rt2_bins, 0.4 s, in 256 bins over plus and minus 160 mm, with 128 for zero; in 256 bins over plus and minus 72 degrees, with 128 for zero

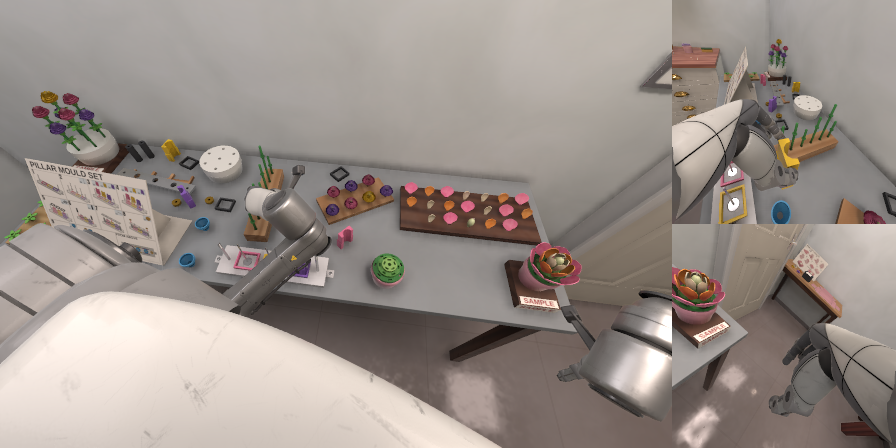R 383 -351 201, 0 0 -100, 50 -87 0, 36, tips 13 15 134, 16 86 136, 7 47 80, -11 43 71. L 458 399 216, 62 16 -77, 27 -96 1, 27, tips 14 -20 134, 17 -78 135, 7 -49 68, -11 -47 60. Base. Head 28 56. Camera 117 33 784, 50 26 -83, 47 -88 0

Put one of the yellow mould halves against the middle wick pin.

0 128 127 128 128 128 128 167 128 128 128 128 128 128 128 128 128 128 128 128 56 113 134 129 128 131 225 128 128 128 128 128 128 128 128 128 128 128 128 128 128 128 128 128
